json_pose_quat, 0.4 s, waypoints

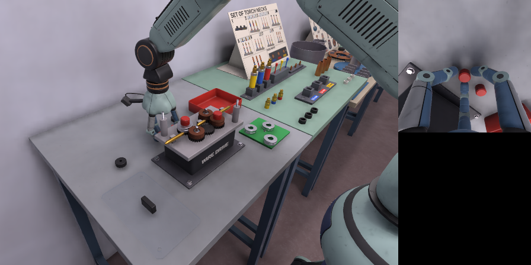R 562 111 16, 0 0 -100, 32 -95 0, 29, tips 0 -23 146, 19 11 146, -20 11 146. Base. Camera 68 484 467, 54 -60 -59, -73 -68 3
{"arm": {"position": [0.562, 0.111, 0.016], "rotation": [0.001, -0.986, -0.164, 0.000], "gripper": 0.029, "thumb": [0.000, -0.023, 0.146], "index": [0.019, 0.011, 0.146], "middle": [-0.020, 0.011, 0.146]}, "base": [0.000, 0.000, 0.000]}

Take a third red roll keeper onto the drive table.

{"arm": {"position": [0.535, 0.098, 0.101], "rotation": [0.001, -0.924, -0.382, -0.002], "gripper": 0.036, "thumb": [0.000, -0.026, 0.146], "index": [0.022, 0.013, 0.146], "middle": [-0.023, 0.013, 0.146]}}
